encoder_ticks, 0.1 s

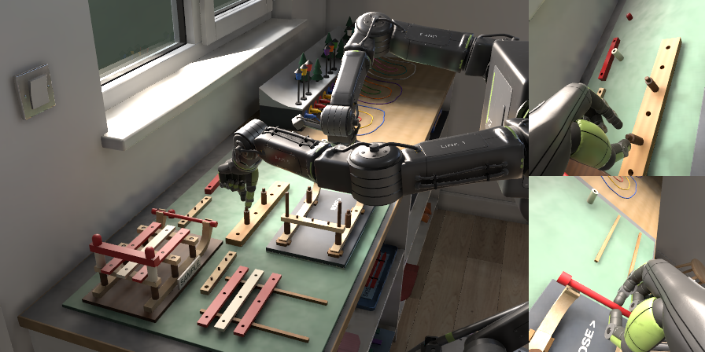R joints 100 16 -118 98 -80 101 5, 409 -141 77, 1 0 -100, -30 -95 0, 0, tips 18 35 106, 19 54 108, 6 45 64, -10 41 58, -21 41 52. L joints 81 15 -86 54 97 -52 -26, 628 13 89, 0 0 -100, -51 86 0, 7, tips 15 -31 124, 16 -63 125, 7 -44 74, -10 -40 66, -21 -39 59. Torso joints 337. Base. Camera 405 1185 763, 13 -88 -46, -99 -14 -2
3189,2230,702,3162,1137,3194,2108,0,18,35,106,19,54,108,6,45,64,-10,41,58,-21,41,52,2969,2216,1072,2665,3152,1453,1754,7,15,-31,124,16,-63,125,7,-44,74,-10,-40,66,-21,-39,59,337,0,0,2048

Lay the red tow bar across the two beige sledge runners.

3186,2229,701,3161,1134,3191,2109,0,18,38,105,19,51,106,6,44,64,-10,41,58,-21,41,52,2969,2216,1072,2665,3152,1453,1754,7,15,-31,124,15,-63,125,7,-43,73,-10,-40,66,-21,-39,59,337,0,0,2048
